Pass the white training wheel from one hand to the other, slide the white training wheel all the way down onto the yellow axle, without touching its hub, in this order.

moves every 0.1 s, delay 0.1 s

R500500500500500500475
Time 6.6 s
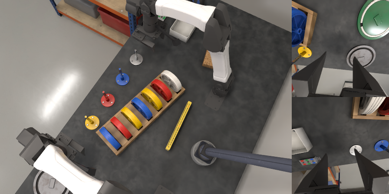C571 R512716385499600500447499415075 L434716259500600501449501414075

R502496496500501500500
R504490490500502500500
R509483479500504500500
R514478465500507500500
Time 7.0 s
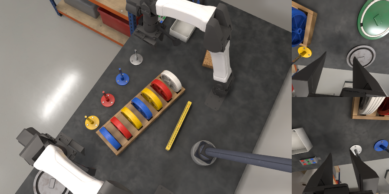C571 R512716385499600500447499415050 L434716259500600501449501414075

R520480452499510499500
R523484442499513498500
R525490437499515498500
R525495435499516498500
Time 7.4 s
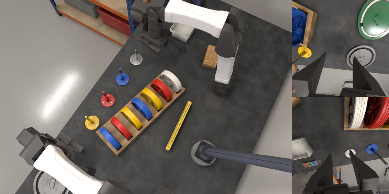C571 R517709371498600500443499418050 L434716259500600501449501414075

R523497440499516499500
R519499448500515499500
R514500459500514500500
R509500470500512500500
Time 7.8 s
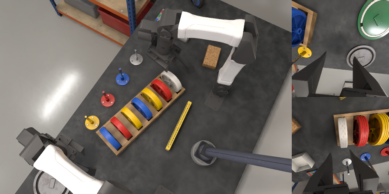C571 R524708355499600499437499423050 L434716259500600501449501414075

R505500481500510500500
hold
hold
hold
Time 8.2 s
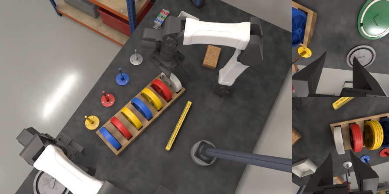C571 R526708347500600499430499429050 L434716259500600501449501414075

R500502499
R501510500
R501519500
R499526501500501502500
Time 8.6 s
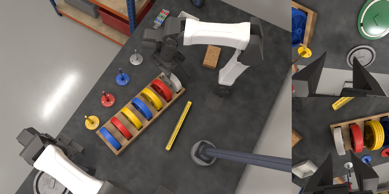C571 R527710347501600499429500430050 L434716259500600501449501414075

R495528501
R492526502501501505500
R490522503501501506500
R490515503
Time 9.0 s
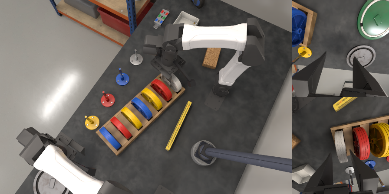C571 R528718346502600499429500430050 L434716259500600501449501414075

hold
hold
R495501501500501503460
R497501501500501502460
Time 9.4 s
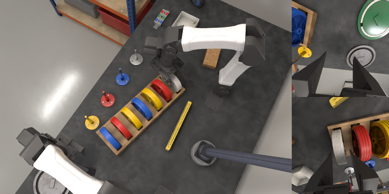C571 R526720347498600499429498430050 L434716259500600501449501414075

R498501500500501501460
hold
hold
R498500500
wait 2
R498491500503500503500 L501498502503499499477
R498481500506500507500 L503496505506499498500
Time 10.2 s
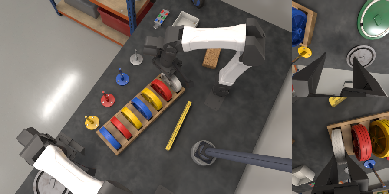C571 R526721347498600499428498430025 L434716259500600501449501414075

R500464501512501511500 L506493511511498496500
R502450501516501514500 L509490516516497495500
R502441501518502517500 L512487521521496493500
R501438502519503518500 L513486524524495492500
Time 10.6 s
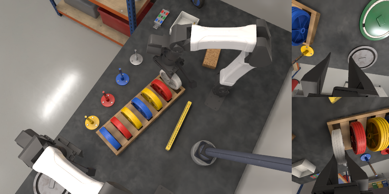C571 R526715347491599506430497429025 L435715260501600505450505414052

R498444501514504518500 L514485526525495492500
R490455498507504519500 L514485528526495492500
R481472495497503519500 L513484529527495492500
R473487492489502519500 L513483529527495492500
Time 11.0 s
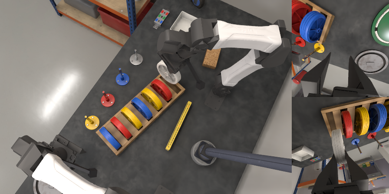C571 R524695345467592520432492428025 L439712265508596527455528415052

R464496488482500520500 L512483530527495492500
R457499485478498521500 L512482530528494492500
R453498482476496523500 L512482530528494492500
R451496480475495525500 L511482530528494493500
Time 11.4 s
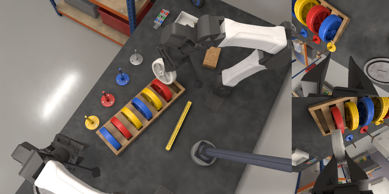C571 R519694344456589512431475432025 L443708271514587548462549422052

R451493480475495526500 L510482530528494493500
R451491479475495526500 L508482530528494493500
R450489479474495527500 L507482530528494493500
R449487479474495527500 L506481529528494494500
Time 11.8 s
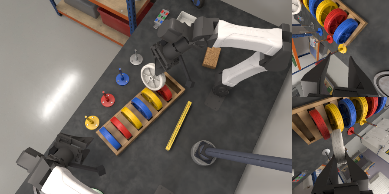C571 R508696341442581493439450439025 L448705277517573567471568433052

R449486480474496527500 L506480528528494494500
R449484481474496528500 L505480528529494494500
R450482482474496528500 L505479527529494494500
R452481482474496528500 L504479527529495495500
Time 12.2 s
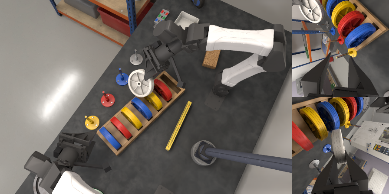C571 R497698336429566475450428451025 L451703283518555582481583448052

R452478483475496529500 L503478526529495496500
R453476483475496529500 L502477526529495496500
R454473484475496530500 L502475525529495497500
R457471485476496530500 L501473524529495497500
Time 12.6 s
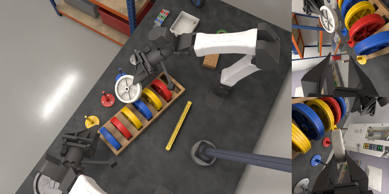C571 R488700332421548462463413467025 L455702288516537592490593464052

R462469486478496529500 L501470522527496499500
R467468488480497527500 L501469519525496501500
R474468490483497525500 L501470515521497502500
R481471492487498521500 L501475510517497503500
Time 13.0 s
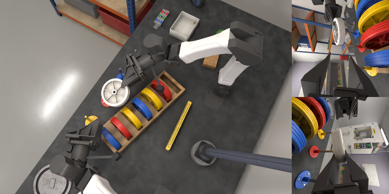C571 R475701328415522453481402489025 L457700295513513598501599486052

R490474494491498517500
L498485503509498503500
R499481498 L498489502
hold
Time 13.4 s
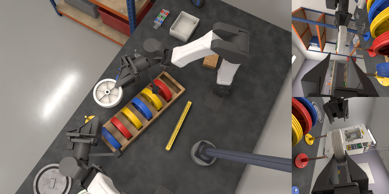C571 R470697327413505451494400499025 L458695297511501599500600499052

L499496502
L500499509501499499500
L500501517501499496500
L499503527500498494500
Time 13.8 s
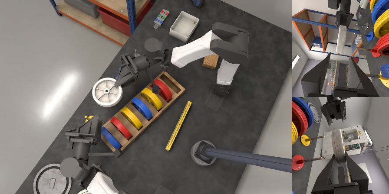C571 R470695327413502450497400500025 L458694297511499599499600501052

L498504533500498493500
L497503534500497494500
L496503531499497495500
L496502526
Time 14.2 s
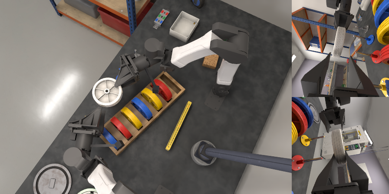C571 R470695327413502450498400500025 L459696306513499599505600501052

L495502520
L495503514
hold
hold
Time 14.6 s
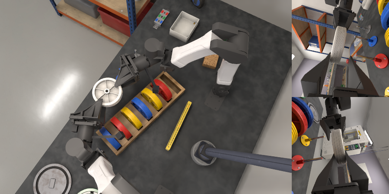C571 R470695327413502450498400500025 L459696313512499599506600501052

L498502502499498498460
L498502501499498498460
R501492499499499504500 L499503501498499497461
hold
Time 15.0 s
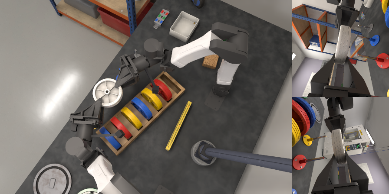C571 R470697327413504450495400500025 L458696314510498599506600502024

hold
hold
R500487499499499506527
hold
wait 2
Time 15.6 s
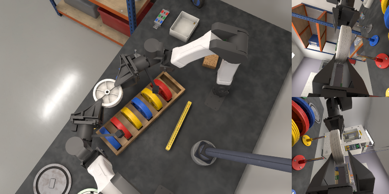C571 R470695327413502450497400500051 L458696314510499599507600501024

R504495501 L495502498500499500500
R510495505 L488504493500499501500
R518494508 L478508485500499503500
R525493512 L467511476501500505500
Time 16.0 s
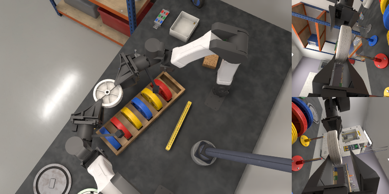C571 R470695327413501450498400501052 L458697313510499599508600500024

R526492513 L460514470502501507500
R524494510 L460514468503503508500
R518496506 L466512469503504509500
R512496502 L473510472504505509500
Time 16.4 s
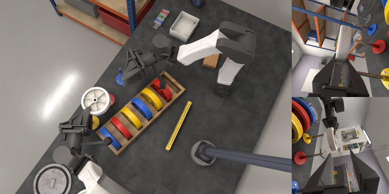C571 R477694332413501451499400501052 L445702306506501600507600499024

L482509478
L488509483
L492507486
L494506488502504505500
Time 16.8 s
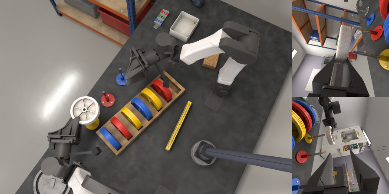C571 R479694332413500450499400501052 L436707298508499600502600501024

L496504491
hold
hold
hold
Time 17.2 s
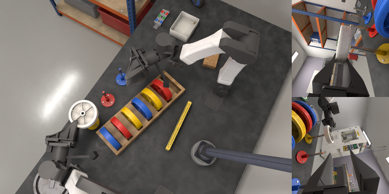C571 R479694332413500450499400501052 L433709295510499600499600502024

hold
L501500499
L501503499
L501505498500500501500
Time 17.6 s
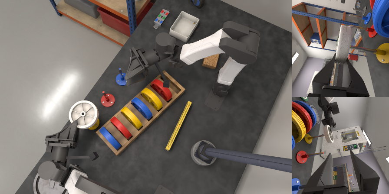C571 R479694332413500450499400501052 L434709295510498599498600502024

L501506498
L502505498
hold
hold
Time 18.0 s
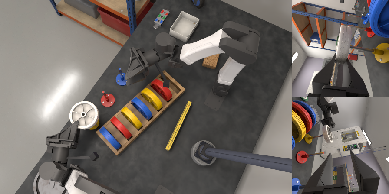C571 R479694332413500450499400501052 L434710295510499599499600501024

hold
L501504500
L501508500
L501511499
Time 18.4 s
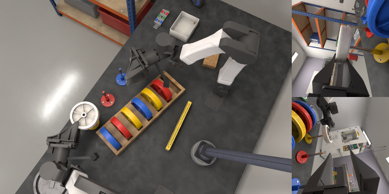C571 R479694332413500450499400501052 L434711295510499599499600501024

L500511499
L501509499
hold
hold
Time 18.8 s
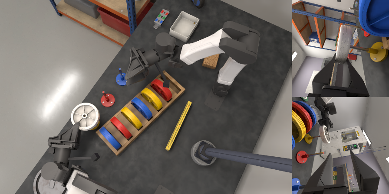C571 R479694332413500450499400501052 L434715295510499599500600501024

hold
L501506500500501503500
L501514500
L500522500499501502500
L500528500
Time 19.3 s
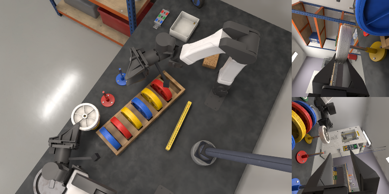C571 R479694332413500450499400501052 L434716295510499599499600501024

L500530500500500503500
L501529500
L501526500
L501521500
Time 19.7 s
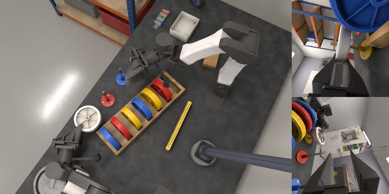C571 R479694332413500450499400501052 L434725295510501599500600499024

L501517500
L501513500
L501508500
hold
